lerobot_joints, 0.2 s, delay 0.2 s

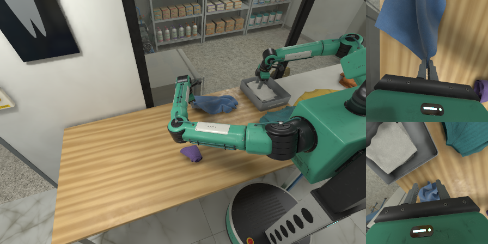R joints 101 24 -107 94 -85 75 -2, 622 -73 210, 9 -1 -100, -94 34 -9, 48. L joints 65 51 -67 77 88 -83 -68, 671 369 117, 1 -27 -96, -100 -1 -1, 6. Torso joints 672. Base. Camera -215 689 990, 64 -18 -74, -30 -95 -2
{"right_j1.pos": 101.5, "right_j2.pos": 24.2, "right_j3.pos": -107.5, "right_j4.pos": 93.5, "right_j5.pos": -85.2, "right_j6.pos": 75.0, "right_j7.pos": -2.4, "right_grip.pos": 44, "left_j1.pos": 65.2, "left_j2.pos": 50.7, "left_j3.pos": -66.6, "left_j4.pos": 76.6, "left_j5.pos": 88.1, "left_j6.pos": -83.4, "left_j7.pos": -67.8, "left_grip.pos": 5, "t1.pos": 672.4, "forward.pos": 0.0, "left.pos": 0.0, "turn_left.pos": 0.0}

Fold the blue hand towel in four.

{"right_j1.pos": 101.5, "right_j2.pos": 24.2, "right_j3.pos": -107.5, "right_j4.pos": 93.5, "right_j5.pos": -85.2, "right_j6.pos": 75.0, "right_j7.pos": -2.4, "right_grip.pos": 44, "left_j1.pos": 65.0, "left_j2.pos": 51.0, "left_j3.pos": -66.4, "left_j4.pos": 76.3, "left_j5.pos": 88.7, "left_j6.pos": -83.8, "left_j7.pos": -68.4, "left_grip.pos": 6, "t1.pos": 672.4, "forward.pos": 0.0, "left.pos": 0.1, "turn_left.pos": 0.0}
